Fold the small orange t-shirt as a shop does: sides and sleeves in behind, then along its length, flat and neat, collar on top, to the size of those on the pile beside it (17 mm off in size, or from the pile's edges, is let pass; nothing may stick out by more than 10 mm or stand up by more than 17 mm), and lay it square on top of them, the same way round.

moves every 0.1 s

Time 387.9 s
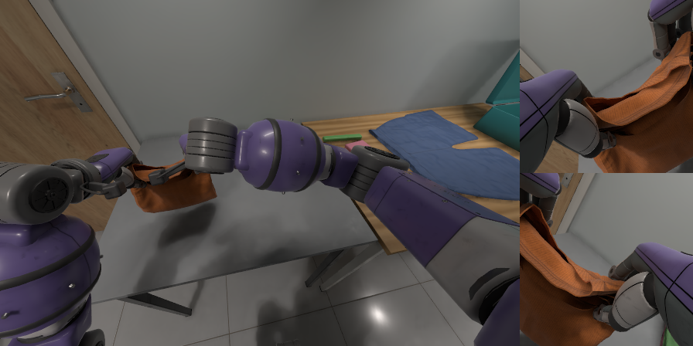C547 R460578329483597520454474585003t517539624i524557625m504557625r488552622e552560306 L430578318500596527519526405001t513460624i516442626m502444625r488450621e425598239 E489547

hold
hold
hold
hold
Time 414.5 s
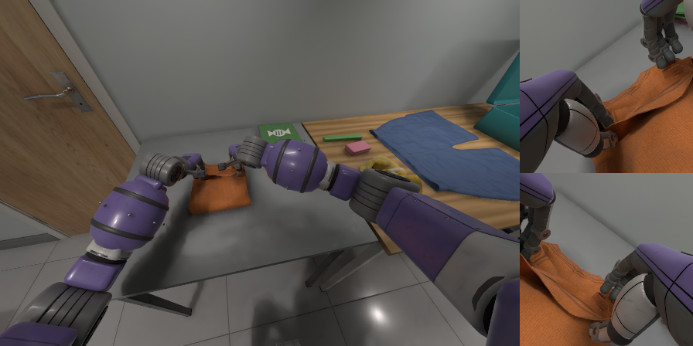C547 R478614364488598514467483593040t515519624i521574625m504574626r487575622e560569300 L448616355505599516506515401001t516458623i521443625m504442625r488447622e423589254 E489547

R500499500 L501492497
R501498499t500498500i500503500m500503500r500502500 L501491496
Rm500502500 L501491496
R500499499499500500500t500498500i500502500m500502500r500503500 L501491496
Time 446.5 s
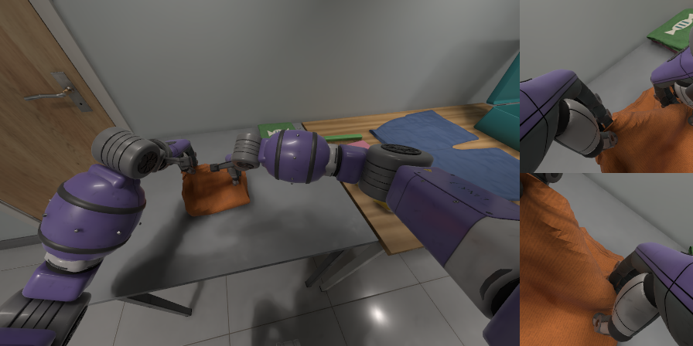C547 R478614349492600494467504594023t516531622i521568624m504570624r487569622e561558305 L451590339505599516506515401001t516459623i521443625m504442625r488447622e417586253 E489547

R500500501499500500500i500497500m500497500
Rt500503500i500497500m500497500r500497500
R500500501t500503500i500497500m500497500r500497500
R501500501499500499500t500503500m500497500r500497500
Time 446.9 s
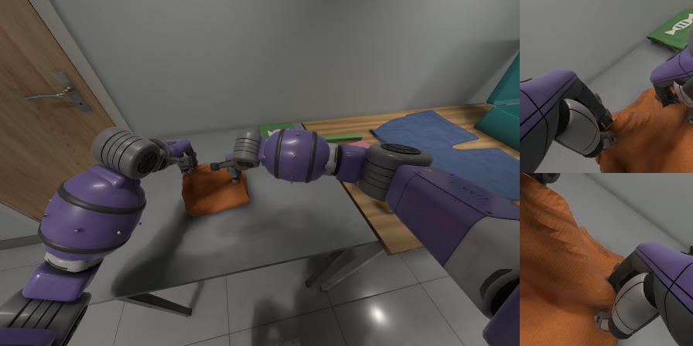C547 R478614350492599492467505594015t516535622i521564625m504566624r487565622e561558306 L451590339505599516506515401001t516459623i521443625m504442625r488447622e417586253 E489547

Rt500504500i500497500m500497500r500497500
R500500501499500500500i500497499m500497499r500497500
R500500501499500500500t500504499i500496499m500497500r500497500
R500500501498500500500m500497500r500497500
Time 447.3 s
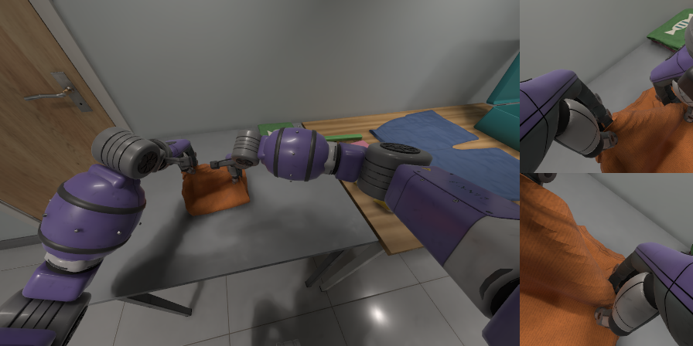C547 R478614350493599491467507594008t516539622i521560624m504563624r487561622e561558306 L451590339505599516506515401001t516459623i521443625m504442625r488447622e417586253 E489547

R500500501i500498500
R500500501499500500500t500502500i500498500m500498500r500498500
Rt500502500
Rt500503500i500498500m500498500r500498500
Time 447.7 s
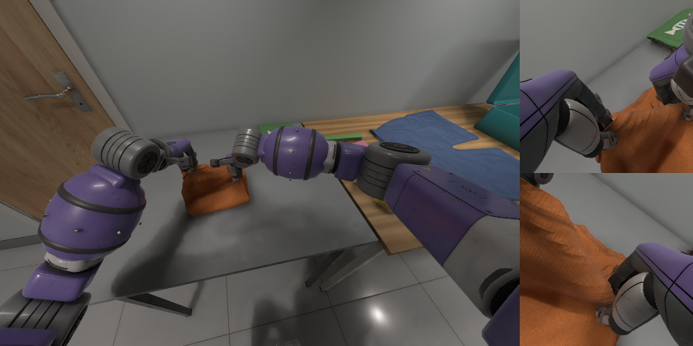C547 R478614350493599489467508594004t516540622i521558624m504561624r487559622e560557306 L451590339505599516506515401001t516459623i521443625m504442625r488447622e417586253 E489547

Ri500498500
Rt500503499i500497499m500498499r500498500
Rt500504499m500498499r500498500
Ri500497499m500498500
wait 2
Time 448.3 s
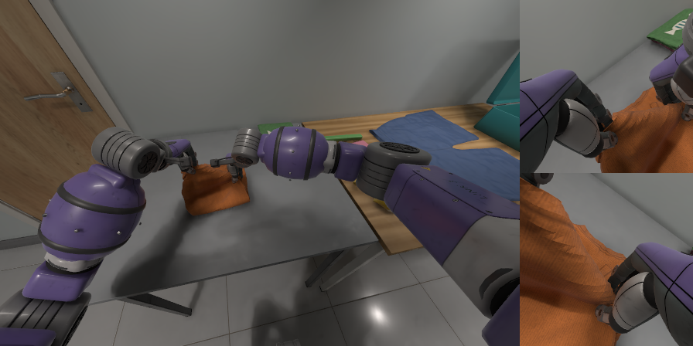C547 R478614350493599489467508594002t516541622i521558624m504558625r487556622e560557306 L451590339505599516506515401001t516459623i521443625m504442625r488447622e417586253 E489547

Rm500498500r500499500
Rt500504499
Ri500496499
Rm500498499r500499500
R500499500
R501497499r500499500
R502494497t500503499
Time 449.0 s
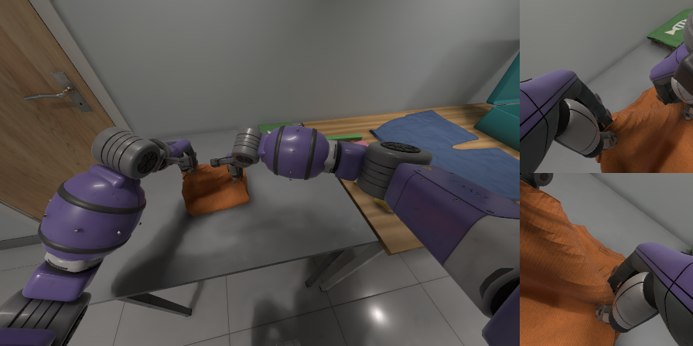C547 R478614350493599489467508594001t516541622i521558624m504557624r487554622e561557306 L451590339506599516506515401001t516459623i521443625m504442625r488447622e417586253 E489547

R503491494i500497499
R503489492
R503487492
R503487492
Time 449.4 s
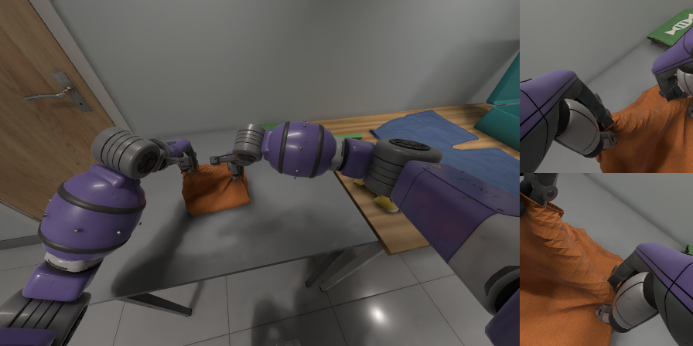C547 R479609347493599489467508594001t516541622i521558624m504557624r487554622e563556306 L451590339506599516506515401001t516459623i521443625m504442625r488447622e417586253 E489547

R503488492
R503489493t499502500
R502491495e503493502
R501495497
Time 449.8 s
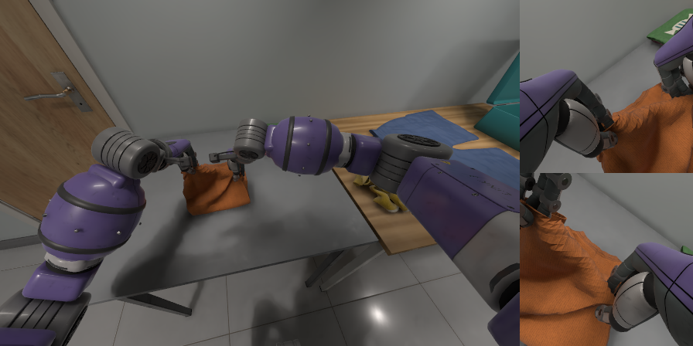C547 R480604344493599490467508594001t516541623i521557624m504557624r487554622e565554306 L451590339505599516506515401001t516459623i521443625m504442625r488447622e417586253 E489547

Rt500503499r500499500
R500500499i499497500
hold
hold
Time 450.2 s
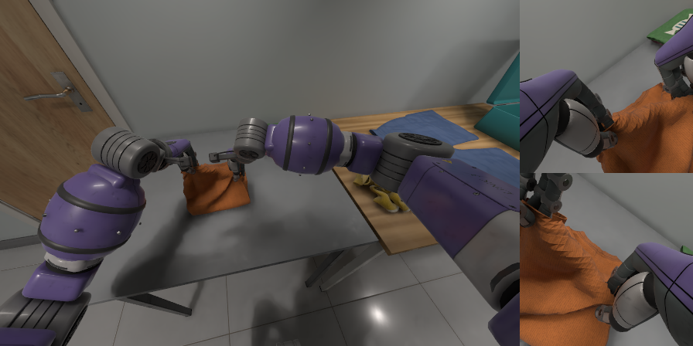C547 R480604344493599489467508594001t516541623i521557625m504557624r487553622e566553306 L451590339505599516506515401001t516459623i521443625m504442625r488447622e417586253 E489547

R500500500t500504499i500496499m500498500r500499500
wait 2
Ri500496499r500499500
R500500501t500505499 L500500501 B499500500
R500500502m500498500 L500500502 B498500500
R500499503t500506498 L499500503 B497500500
